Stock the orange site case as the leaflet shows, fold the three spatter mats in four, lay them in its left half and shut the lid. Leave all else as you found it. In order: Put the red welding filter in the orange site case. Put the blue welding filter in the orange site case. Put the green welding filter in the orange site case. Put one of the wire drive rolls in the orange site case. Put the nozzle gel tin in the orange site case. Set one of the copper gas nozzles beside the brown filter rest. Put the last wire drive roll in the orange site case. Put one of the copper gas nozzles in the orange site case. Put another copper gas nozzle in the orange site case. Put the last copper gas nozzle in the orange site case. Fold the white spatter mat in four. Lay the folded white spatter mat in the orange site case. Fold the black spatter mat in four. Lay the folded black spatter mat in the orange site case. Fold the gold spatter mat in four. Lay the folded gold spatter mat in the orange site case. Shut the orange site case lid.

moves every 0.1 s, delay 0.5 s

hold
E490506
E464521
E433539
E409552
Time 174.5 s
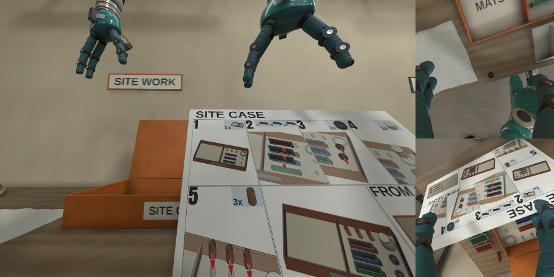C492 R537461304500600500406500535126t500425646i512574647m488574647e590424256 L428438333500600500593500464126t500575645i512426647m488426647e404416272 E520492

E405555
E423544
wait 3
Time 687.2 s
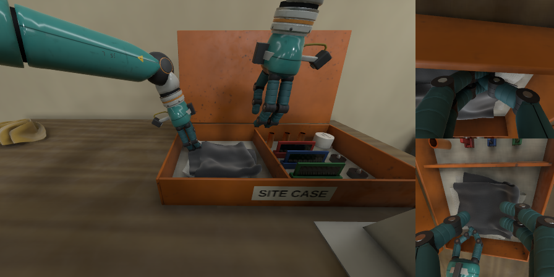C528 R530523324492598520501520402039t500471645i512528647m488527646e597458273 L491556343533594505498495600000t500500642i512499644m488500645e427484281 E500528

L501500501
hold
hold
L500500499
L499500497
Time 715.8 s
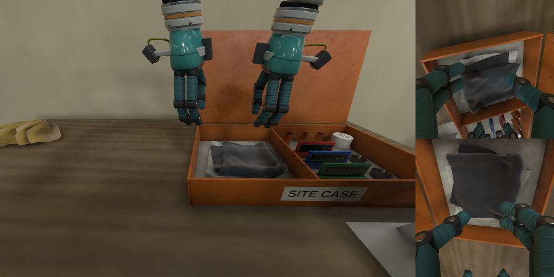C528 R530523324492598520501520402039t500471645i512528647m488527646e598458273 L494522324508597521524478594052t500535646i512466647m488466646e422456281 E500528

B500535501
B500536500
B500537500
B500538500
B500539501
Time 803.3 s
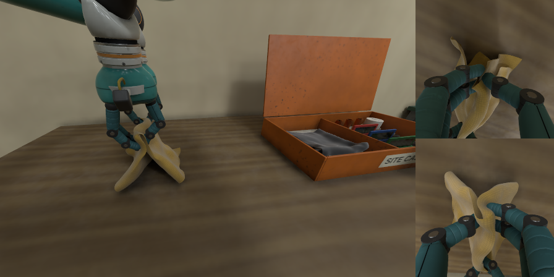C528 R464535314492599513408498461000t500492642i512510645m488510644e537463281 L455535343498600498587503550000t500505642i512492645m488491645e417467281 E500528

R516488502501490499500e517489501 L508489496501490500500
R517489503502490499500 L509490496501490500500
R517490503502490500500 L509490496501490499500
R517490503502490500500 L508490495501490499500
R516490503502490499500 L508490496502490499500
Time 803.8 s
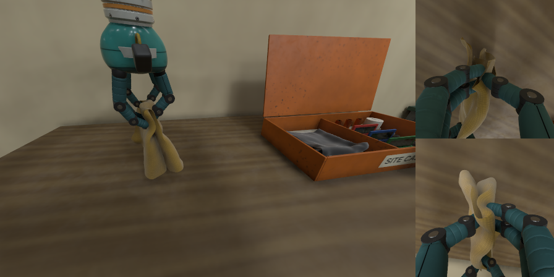C528 R471521314490598515414500448000t500492642i512510645m488509644e546456282 L459521341499600501579500562000t500504642i512492645m488491645e415460280 E500528

R516490503502490499500 L509490496502490499500
R517490502501490499500 L509490496502490499500
R517490503501490499500 L509490496501490500500m500517492
R516490503502490500500 L509490496501490500500
R517490503502490500500 L509490496502490499500
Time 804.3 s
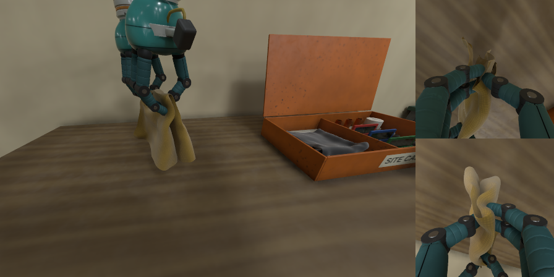C528 R480515316488598517426503433000t500492642i512510645m488509644e556452283 L463515339500600503565498576000t500504642i512492645m488491645e414456280 E500528

R517489502502490499500 L508489496502490499500
R516489502502490499500 L508489496502490499500
R516490503502490499500 L509490496501490499500
R517491504501490499500e516494495 L510492496501490499500
R518492505501490499500 L512492496502491499500
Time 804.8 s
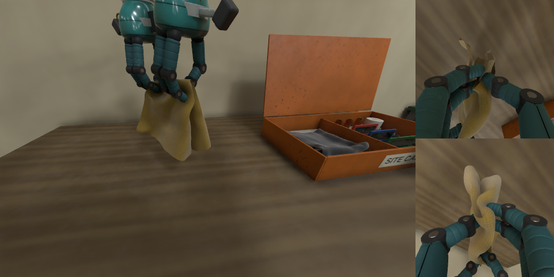C528 R488510317486597518438506422000t500492642i512510645m488509644e566449282 L468510337500600507551494586000t500504642i512492645m488491645e415453279 E500528

R518493506502490499500 L513492497502490499500
R517494506502490499500 L514494497501490499500
R518494507502490498500 L514495497501490499500
R518494508502490498500 L514495497502490498500
R517494508502490498500 L515495497502490498500
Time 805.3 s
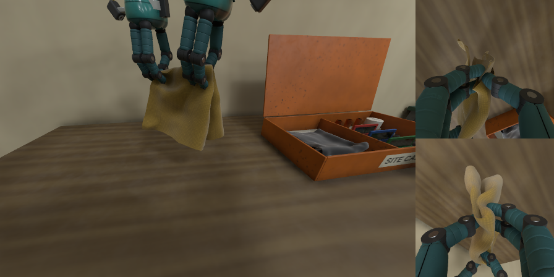C528 R498504319484597519456510411000t500492642i512510645m488509645e575447280 L473504335500599511532490594000t500504642i512492645m488491645e416449279 E500528

R517494507502490498500 L515494497502490498500
R518494507502490499500 L514494497502490499500
R518495507502490499500 L515495497502490499500
R518495507502490498500 L515495497502490498500
R517495507502490498500 L514494497502490498500
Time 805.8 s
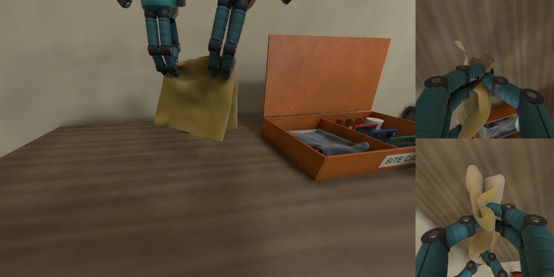C528 R508500322484597520474515405000t500492642i512510645m488509644e583446277 L481501333501599515514485598000t500504642i512492645m488491645e420447279 E500528

R516494507502490498500e510496495 L514494497501491498500
R515495506502491499500e509496495 L513495497501492498500
R513496506502493499500 L511496497501493499500
R510496504501495499500 L508496498501494499500
R507498503500496499500 L505499499501496499500
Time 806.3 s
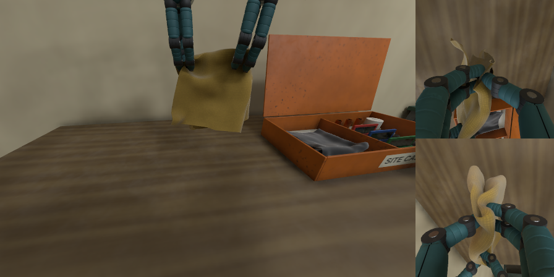C528 R518497326483596520493519402000t500492642i512510645m488509644e590447275 L489497331500598519495481598000t500504642i512492645m488491645e424444280 E500528

R503499502 L503499500
L501500500500499500500
L500500500
hold
hold
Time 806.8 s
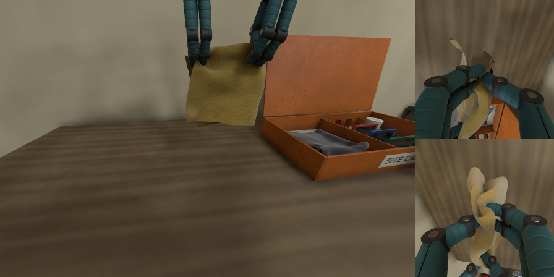C528 R525495329482596520507522403000t500492642i512510645m488509644e594446273 L495495330500598521481480596000t500504642i512492645m488491645e429443280 E500528

hold
hold
hold
hold
hold
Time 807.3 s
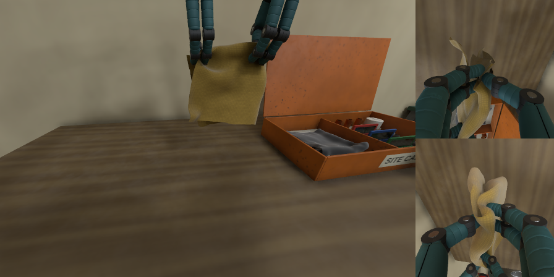C528 R525494329482596520508522403000t500492642i512510645m488509644e594446273 L495495330500598521480479596000t500504642i512492645m488491645e430442280 E500528

hold
B500499500
B500496501
R501500500 B501493502
B502490502
B502487503
B502484504
B502481504
B502478504
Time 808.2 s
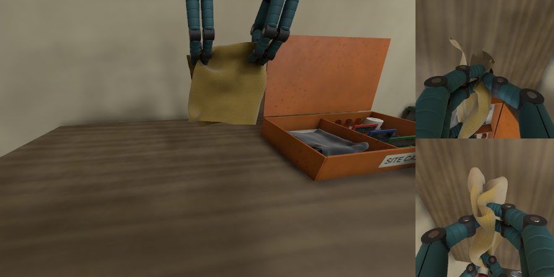C528 R525494329483596520508522403000t500492642i512510645m488509644e594446273 L495495330500598521480479596000t500504642i512492645m488491645e430442280 E500528

B503476505
B503474506
B504472507
B504470507
B504468507
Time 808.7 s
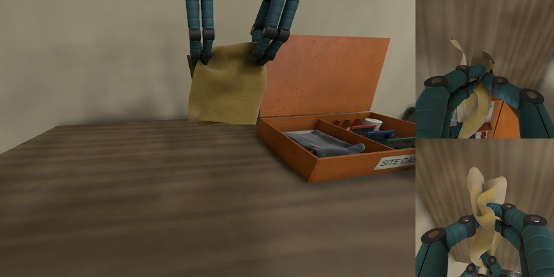C528 R526495329483596520508522403000t500492642i512510645m488509644e595446273 L495495330500598521480479596000t500504642i512492645m488491645e431442280 E500528

B504466507
B504465508
B504464508
B505462509
B505461509
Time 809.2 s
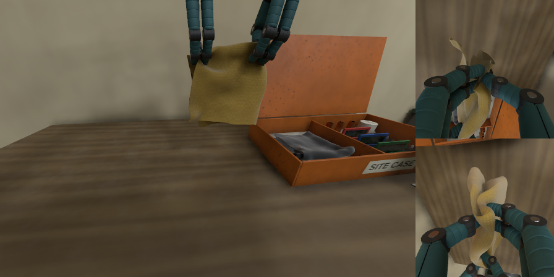C528 R526494329483596520508522403000t500492642i512510645m488509644e594446273 L495495330500598521480479596000t500504642i512492645m488491645e430442280 E500528

B505461509
B505461508
B505461509
B505461509
B505460509
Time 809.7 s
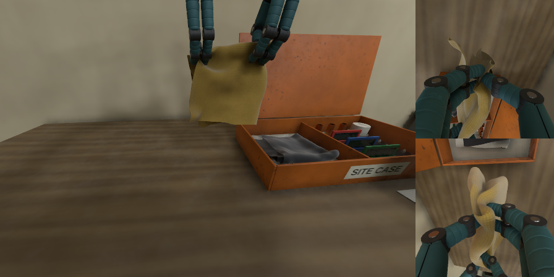C528 R526494329483596520508522403000t500492642i512510645m488509644e594446273 L495495330500598521480479596000t500504642i512492645m488491645e430442281 E500528

B505461508
B505462508
B504463508
B504464508
B504466508
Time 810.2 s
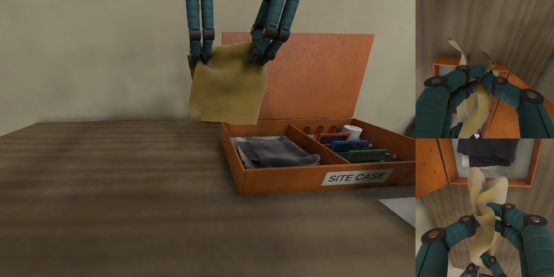C528 R526494329483596520508522403000t500493642i512510645m488509644e594446273 L495495330500598521480479596000t500504642i512492645m488491645e430442280 E500528

B504467508
B504469507
B504471506
B504473506
B503475506
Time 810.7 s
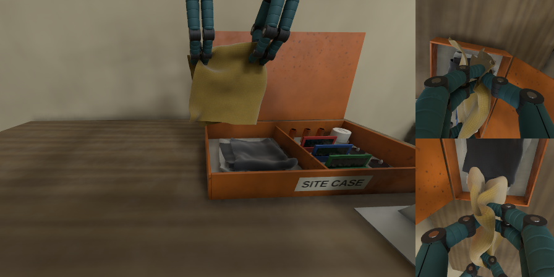C528 R526495329483596520508522403000t500493641i512510645m488509644e594446273 L495495330500598521480479596000t500504642i512492645m488491645e430442280 E500528

B502478505
B502481504
B502483504
B502486503
B502489502
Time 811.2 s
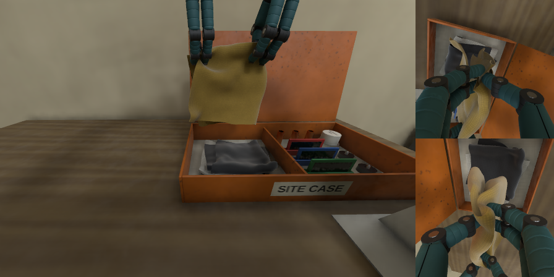C528 R526495329482596520508522403000t500493641i512510645m488509644e594446273 L495495330500598521480479596000t500504642i512492645m488491645e430442280 E500528

B501492502
B500494502
hold
hold
hold
